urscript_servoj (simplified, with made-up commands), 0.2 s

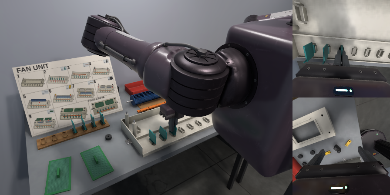R joints 122 53 -133 101 -70 15 -133, 484 -319 130, 0 0 -100, -100 5 0, 110. L joints 99 27 -118 115 -65 -3 6, 375 86 37, 0 0 -100, 18 -98 0, 3. Torso joints 699. Base. Camera -198 417 569, 81 -30 -51, -34 -94 1
right: servoj([2.1255, 0.9227, -2.3223, 1.7601, -1.2228, 0.2613, -2.3271])
right: rq_move(0)
left: servoj([1.7198, 0.4701, -2.0574, 2.0137, -1.1319, -0.0525, 0.1082])
left: rq_move(248)
set_torso([0.699])
set_base([0.000, 0.000, 0.0000])

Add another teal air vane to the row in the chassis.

right: servoj([2.1246, 0.9215, -2.3222, 1.7586, -1.2226, 0.2619, -2.3274])
left: servoj([1.7120, 0.4676, -2.0620, 2.0066, -1.1265, -0.0602, 0.1034])
left: rq_move(255)
set_base([0.000, 0.000, 0.0002])
